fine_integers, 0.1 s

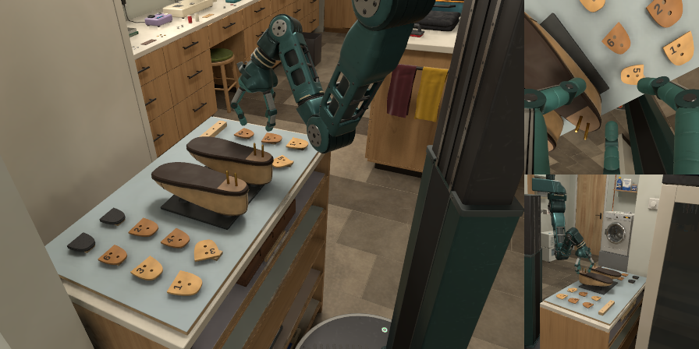R 327 -277 166, 1 1 -100, -100 -6 -1, 71, tips 0 -44 153, 38 22 152, -38 22 152. Base. Camera 243 709 664, 7 -82 -57, -100 -5 -5
32650,-27656,16627,-22820,21428,35,7084,0,-4366,15266,3793,2190,15239,-3785,2186,15233,0,0,0

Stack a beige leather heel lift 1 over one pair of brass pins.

28922,-31817,16230,-21841,22483,69,7163,0,-4427,15268,3817,2215,15244,-3813,2213,15238,21,0,5
